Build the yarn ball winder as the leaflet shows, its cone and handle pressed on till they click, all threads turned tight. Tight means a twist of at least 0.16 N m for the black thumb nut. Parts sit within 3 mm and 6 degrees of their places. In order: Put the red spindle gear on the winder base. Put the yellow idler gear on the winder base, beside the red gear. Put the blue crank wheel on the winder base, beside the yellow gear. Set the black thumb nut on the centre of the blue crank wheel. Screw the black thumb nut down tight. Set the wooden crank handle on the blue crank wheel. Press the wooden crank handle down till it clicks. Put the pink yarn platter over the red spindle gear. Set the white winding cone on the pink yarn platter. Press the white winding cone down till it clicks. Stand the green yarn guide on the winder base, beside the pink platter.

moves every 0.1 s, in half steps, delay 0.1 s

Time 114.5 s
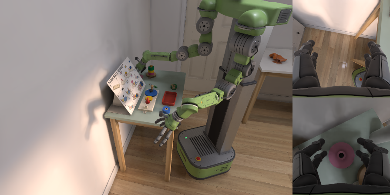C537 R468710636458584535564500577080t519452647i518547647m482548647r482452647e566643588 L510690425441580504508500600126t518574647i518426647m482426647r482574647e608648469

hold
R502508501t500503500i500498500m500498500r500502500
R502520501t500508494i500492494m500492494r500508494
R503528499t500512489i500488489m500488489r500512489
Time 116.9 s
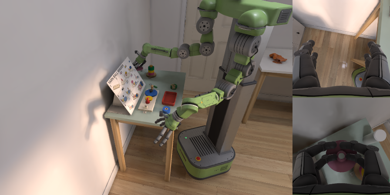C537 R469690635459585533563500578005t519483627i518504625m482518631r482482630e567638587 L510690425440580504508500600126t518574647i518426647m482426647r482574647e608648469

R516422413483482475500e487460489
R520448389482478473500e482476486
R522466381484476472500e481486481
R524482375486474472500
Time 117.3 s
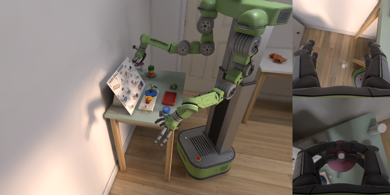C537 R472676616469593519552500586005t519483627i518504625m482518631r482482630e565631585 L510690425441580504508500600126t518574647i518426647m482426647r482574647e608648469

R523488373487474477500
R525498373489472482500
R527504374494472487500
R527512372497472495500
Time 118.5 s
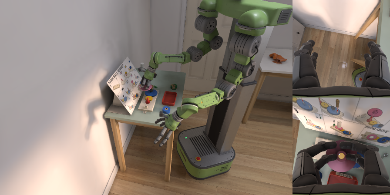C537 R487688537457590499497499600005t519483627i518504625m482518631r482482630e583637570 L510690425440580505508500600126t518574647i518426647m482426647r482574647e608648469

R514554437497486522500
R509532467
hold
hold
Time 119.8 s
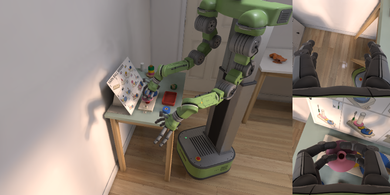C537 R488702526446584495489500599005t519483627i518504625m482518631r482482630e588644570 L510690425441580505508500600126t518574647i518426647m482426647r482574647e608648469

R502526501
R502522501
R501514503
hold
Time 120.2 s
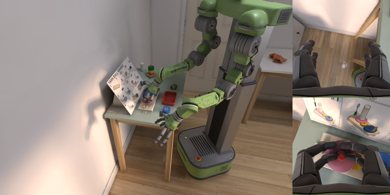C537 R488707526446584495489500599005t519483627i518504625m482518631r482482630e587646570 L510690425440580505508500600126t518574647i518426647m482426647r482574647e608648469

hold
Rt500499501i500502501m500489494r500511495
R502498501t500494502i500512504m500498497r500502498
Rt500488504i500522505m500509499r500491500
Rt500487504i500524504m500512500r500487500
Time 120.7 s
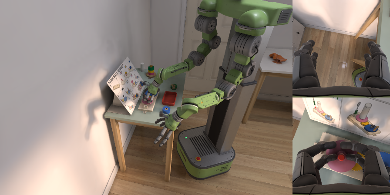C537 R488708526446584495489500599010t519481628i518507626m482519630r482482630e587646570 L510690425440580505508500600126t518574647i518426647m482426647r482574647e608648469

Rm500513501r500487501
R501494503m500507501r500493501
R501486503m500502500
R502480501t500500499
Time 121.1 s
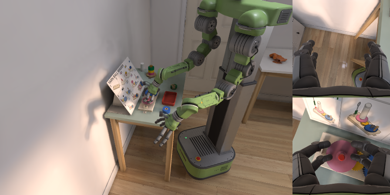C537 R488708526446584494489500599045t519469632i518530630m482531630r482469631e587646570 L510690425440580505508500600126t518574647i518426647m482426647r482574647e608648469

R502476501r500500499
R502476501r500501500
R499482502
hold
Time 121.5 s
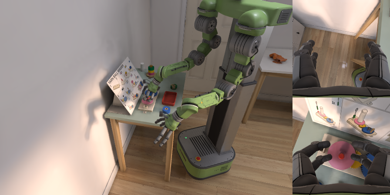C537 R488703526446584494489500599046t519469631i518531630m482531630r482469630e588645570 L510690425440580505508500600126t518574647i518426647m482426647r482574647e608648469

hold
R502500501
R502496501t500497502i500504504m500503504r500496503
R502474501t500494508i500509512m500509512r500490511
R502448501t500488514i500510514m500510514r500489514
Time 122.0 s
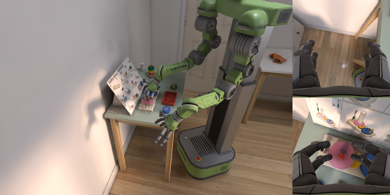C537 R488702526446584494489500599048t519468632i518532631m482532631r482468632e588644570 L510690425441580505508500600126t518574647i518426647m482426647r482574647e608648469

R501420504501502496500t500483512i500516511m500516511r500484511
R500404513501504492500t500481507i500517506m500517506r500483506
R498398533500510487500m500513502
R494408555501514484500
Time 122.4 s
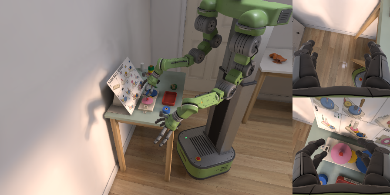C537 R488687527448585495491500600085t519449647i518551646m482550646r482450646e587640570 L510690425440580505508500600126t518574647i518426647m482426647r482574647e608648469

R492418575501516479500
R491430590501518479500
R491440598501518479500
R490448602501520479500
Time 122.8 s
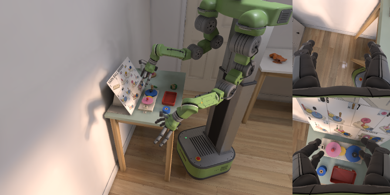C537 R487670541459591500502501600098t519443647i518557647m482557647r482443647e582632570 L510690425440580505508500600126t518574647i518426647m482426647r482574647e608648469

R488454606499520478500
R490458608498520480500
R490464608499520483500
R491468609499522485500
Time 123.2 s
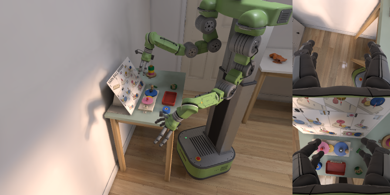C537 R485660563473596503515501599098t519443647i518557647m482557647r482443647e573629572 L510690425440580505508500600126t518574647i518426647m482426647r482574647e608648469

R491472609499522489500
R491476609498522493500
R491480609499522496500
R491482611501522498500
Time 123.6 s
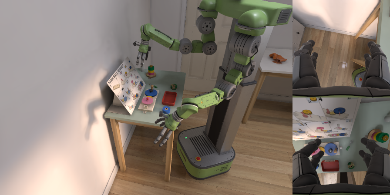C537 R483655586482598505531501595098t519443647i518557647m482557647r482443647e565624578 L510690425440580505508500600126t518574647i518426647m482426647r482574647e608648469

R491486609503522503500
R493488609504522506500
R493492609506522508500
R493496609508522513500
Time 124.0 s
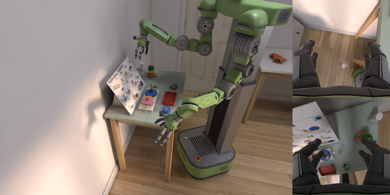C537 R482652609483598508546501589098t519443647i518557647m482557647r482443647e561620586 L510690425440580505508500600126t518574647i518426647m482426647r482574647e608648469

R493500609510520514500
R491504609511520516500
R492510607513520517500
R492516607515520518500
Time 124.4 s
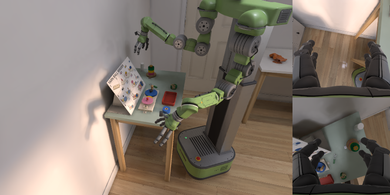C537 R480652633476596516559501581098t519443647i518557647m482557647r482443647e559622593 L510690425440580505508500600126t518574647i518426647m482426647r482574647e608648469

R493524605517518518500
R494534601517518518500
R495550593517516518500
R495566580518516516500
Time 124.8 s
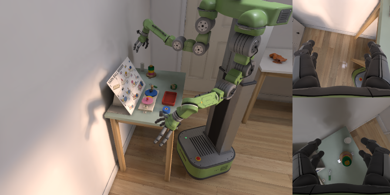C537 R478656653469591528568501573098t519443647i518557647m482557647r482443647e559628600 L510690425440580505508500600126t518574647i518426647m482426647r482574647e608648469

R496586551516512514500
R498600525513508511500
R500608506
R501606498503502503500
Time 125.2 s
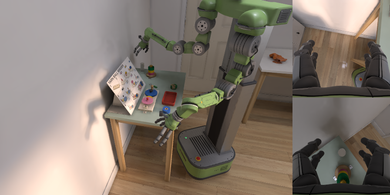C537 R477674669464584540576501565098t519443647i518557647m482557647r482443647e561637600 L510690425441580504508500600126t518574647i518426647m482426647r482574647e608648469

R499588496
R500566494
R501536496
hold
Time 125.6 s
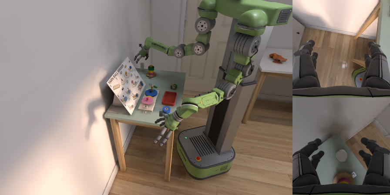C537 R476693669464583542576501565098t519443647i518557647m482557647r482443647e563643599 L510690425441580504508500600126t518574647i518426647m482426647r482574647e608648469

hold
hold
hold
Re501526498
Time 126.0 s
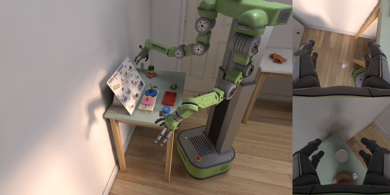C537 R477695669464583542576501565098t519443647i518557647m482557647r482443647e563644599 L510690425441580504508500600126t518574647i518426647m482426647r482574647e608648469

Re501526498
R501496498
hold
hold
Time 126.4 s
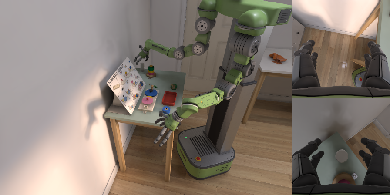C537 R476694669464583542576501565098t519443647i518557647m482557647r482443647e563646599 L510690425441580504508500600126t518574647i518426647m482426647r482574647e608648469

hold
R505508497502500501500t500507500i500496500m500494500r500504500
R507518498t500513500i500490500m500489500r500510500
R507528498i500489500m500488500r500511500
R504530499t500507499i500489497m500488494r500511497
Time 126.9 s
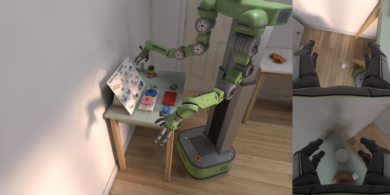C537 R477696668464583542576500565087t519450647i518553647m482552647r482447647e564647598 L510690425441580504508500600126t518574647i518426647m482426647r482574647e608648469

R503530499i500489491m500488488r500511491
R503526499t500503497i500488486m500487485r500512486
R503520499t500505493i500489487m500489490r500512487
R503514499t500508490i500489492m500489495r500511492
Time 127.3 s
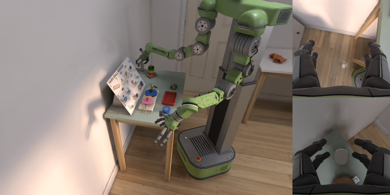C537 R477703669463583543576500565063t519457645i518537639m482534636r482463639e564649598 L510690425441580504508500600126t518574647i518426647m482426647r482574647e608648469

Rt500512488i500490497m500490499r500510497
R503500499t500510491i500494499m500494499r500506499
Rt500507495i500494500m500498500r500502500
Rt500505498i500495499m500500499r500500499
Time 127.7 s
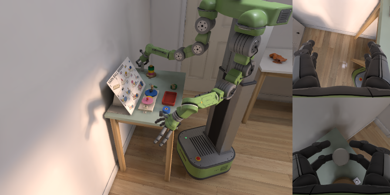C537 R477705668463583543576500565039t519470632i518525631m482524631r482474631e564649598 L510690425441580504508500600126t518574647i518426647m482426647r482574647e608648469

Rt500506499
Rt500506500
Ri500499500
Rt500503500
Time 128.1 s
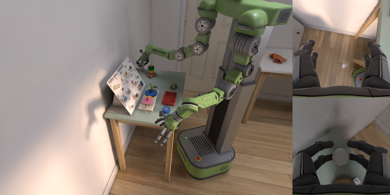C537 R477705668463583543576500565027t519477630i518520630m482525631r482473631e564649598 L510690425441580504508500600126t518574647i518426647m482426647r482574647e608648469

Rt500498499i500498499m500498499r500502499
R503494499t500501498i500494497m500492497r500508497
R503470499t500505497i500488495m500487495r500513495
R503440499t500508497i500487494m500484493r500516494
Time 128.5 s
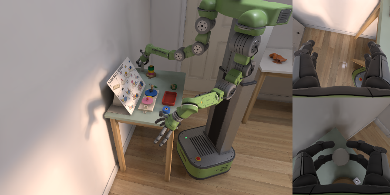C537 R477705668463583543576500565024t519478630i518518629m482524630r482474630e564649598 L510690425441580504508500600126t518574647i518426647m482426647r482574647e608648469

R502404501r500515494
R501382498i500496498
R499372489501496498500i500499500
R494378475501492498500t500494504i500514507m500496501r500506501
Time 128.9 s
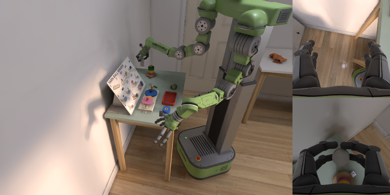C537 R477690669463582543576500565004t519486627i518506624m482523630r482475630e564645598 L510690425441580504508500600126t518574647i518426647m482426647r482574647e608648469

R487400439500488500500t500494504m500495501r500507501
R481428403500484500500i500511505m500494500r500508500
R485456381501480498500m500492499r500509499
R487470374498476499500m500491497
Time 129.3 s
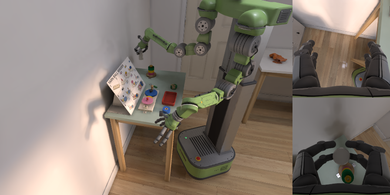C537 R474667656460582540570500571021t519481630i518518630m482525633r482476632e563640595 L510690425441580504508500600126t518574647i518426647m482426647r482574647e608648469

R493482369498476499500m500490497r500510497
R497488368498474499500m500489496r500511496
R503496368498474499500m500489495r500512495
R508500368498474499500m500488494r500512494
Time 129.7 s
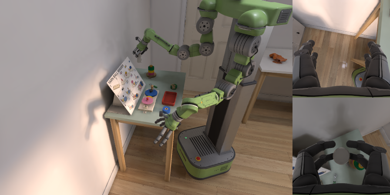C537 R472662629454582533557499582023t519480631i518519630m482524633r482476633e568640586 L510690425441580504507500600126t518574647i518426647m482426647r482574647e608648469

R512504369500472500500m500487494r500513494
R514508370500472500500m500487494r500513493
R518512369498472499500m500486493r500514493
R522516370498472499500m500485493r500515492
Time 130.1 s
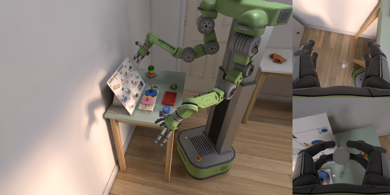C537 R473663602448582524541499591023t519480631i518519630m482524633r482476633e576642578 L510690425441580504508500600126t518574647i518426647m482426647r482574647e608648469

R526520372498470499500m500484492
R527522372499472497500r500516492
R531526375499472497500m500483492r500516492
R531530375498472499500m500482491r500517491
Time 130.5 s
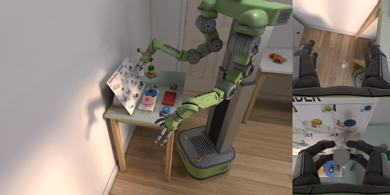C537 R477666578445582514524499597023t519480631i518519630m482524632r482476632e583644574 L510690425441580504508500600126t518574647i518426647m482426647r482574647e608648469

R533536376498474499500
R534538378498476499500m500481490r500518490
R535546381498476499500m500480489r500519490
R533552387498478499500
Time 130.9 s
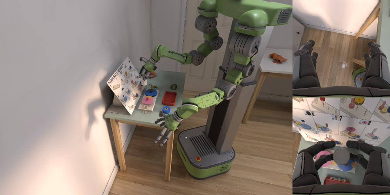C537 R484673548444583503503499600023t519480631i518519630m482524632r482476632e587646572 L510690425441580504508500600126t518574647i518426647m482426647r482574647e608648469

R524554407498482499500m500479488r500520489
R517548430498486499500
R509530459m500478488r500521489
Rm500478487r500522488
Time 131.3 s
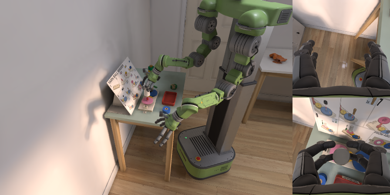C537 R488683529444583496492499600023t519480631i518519630m482524632r482476632e587648570 L510690425441580504508500600126t518574647i518426647m482426647r482574647e608648469

Rm500477487
Rm500476486r500523487
Re496528499
Rm500475485r500524486e496528499
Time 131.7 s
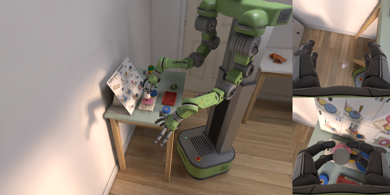C537 R489686526445583495490499599023t519480631i518519630m482524632r482476632e587649570 L510690425440580505508500600126t518574647i518426647m482426647r482574647e608648469

Rr500525486
Rm500474484
Rr500526485
R503502503499500502500m500473483
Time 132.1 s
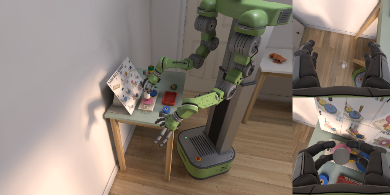C537 R489686526445583495490500599023t519480631i518519630m482524632r482476632e587651570 L510690425441580505508500600126t518574647i518426647m482426647r482574647e608648469

R503510503499500504500r500527484
R503516505501500504500m500472482
R503518503r500528483
R502518501m500471481
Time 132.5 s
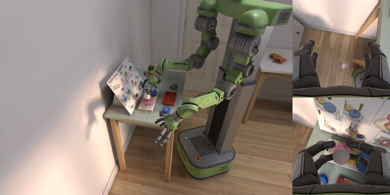C537 R489688526443582495489499599023t519480631i518519630m482524632r482476632e588652571 L510690425440580505508500600126t518574647i518426647m482426647r482574647e608648469

R502520501m500471480r500529482
R501516503m500470480
Rr500530481
R502500501
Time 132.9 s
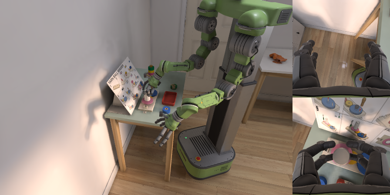C537 R489692526443582495490499599023t519480631i518519630m482524632r482476631e589653571 L510690425441580505508500600126t518574647i518426647m482426647r482574647e608648469

hold
hold
Rr500530480
R501500503
hold
R501502504
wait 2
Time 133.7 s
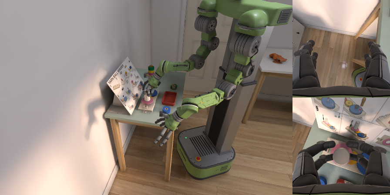C537 R489692526443582495490499599023t519480631i518519630m482524632r482476631e589653571 L510690425440580505508500600126t518574647i518426647m482426647r482574647e608648469

hold
R501500503t500493500i500507500m500475482r500524483
Rt500488500i500513500m500481485r500519485
Rt500486504i500515504m500483491r500516492
Ri500510504m500485493r500515494
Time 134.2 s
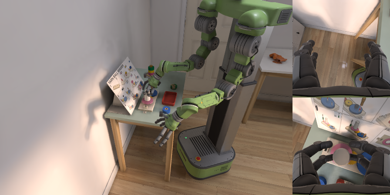C537 R489692526443582495490499599040t519471631i518527631m482524630r482476629e589653571 L510690425441580505508500600126t518574647i518426647m482426647r482574647e608648469

R502496501t500496503m500487496r500513497
Rm500489497r500511498
Rm500491498r500509499
Rm500492499r500507499
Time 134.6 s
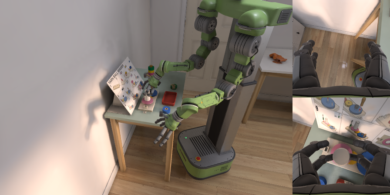C537 R489692526443582495490499599054t519465635i518535635m482524631r482476631e589653571 L510690425440580505508500600126t518574647i518426647m482426647r482574647e608648469

Rm500495499r500505500
Rm500497500r500504500
Rm500499500r500502501
Rm500501501r500500501
Rm500502501r500498501
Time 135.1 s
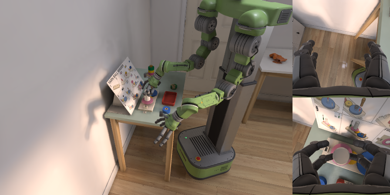C537 R489692526443582495490499599053t519465635i518535635m482525632r482475633e589653571 L510690425440580505508500600126t518574647i518426647m482426647r482574647e608648469

Rm500504501r500496501
Rm500505501r500495501
Rm500507501r500493501
Rt500501499i500500499m500505500r500495500
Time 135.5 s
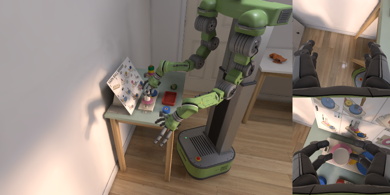C537 R489692526443582495490499599053t519465635i518535635m482529634r482471634e589653571 L510690425441580505508500600126t518574647i518426647m482426647r482574647e608648469

R501486503t500507496i500495496m500499497r500501497
R499464502499500497500t500506496
R499456502i500496497r500503497
R500462500i500497499m500497499r500502499
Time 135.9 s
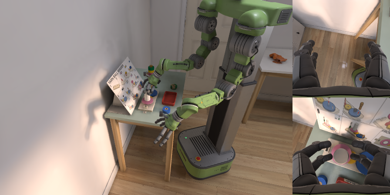C537 R489687527443582494489500599043t519471631i518530631m482530631r482470632e588652571 L510690425440580505508500600126t518574647i518426647m482426647r482574647e608648469

R502476501501500498500i500495500m500494500r500506500
Rt500505500i500495500m500495500r500505500
R501500503i500495500m500495500r500505500
Ri500495500m500495500r500506500
